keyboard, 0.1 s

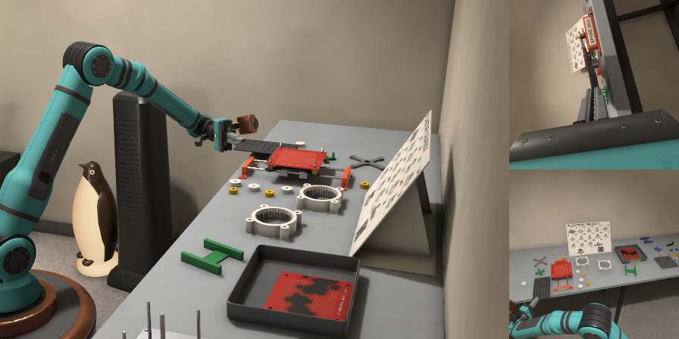R -35 653 2004, 68 0 -74, -1 100 0, 3. Base. Camera 687, 1 35 94, 100 -2 0

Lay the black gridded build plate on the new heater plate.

> d2 r19 s5 x3
